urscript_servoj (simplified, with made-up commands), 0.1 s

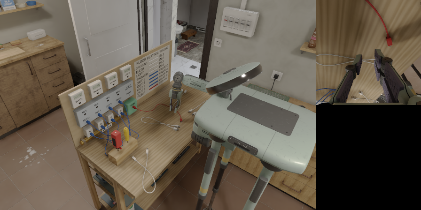R joints 91 96 -75 112 116 -100 -82, 571 -194 900, -7 24 -97, -95 -30 0, 27. Torso joints 593. Base. Camera -125 860 1919, 49 -62 -62, -78 -63 1
servoj([1.5905, 1.6694, -1.3055, 1.9551, 2.0252, -1.7422, -1.4255])
rq_move(197)
set_torso([0.593])
set_base([0.000, 0.000, 0.0000])

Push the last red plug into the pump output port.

servoj([1.6772, 1.6913, -1.3699, 1.9993, 2.0219, -1.7555, -1.7459])
set_torso([0.594])
set_base([0.000, 0.000, -0.0001])
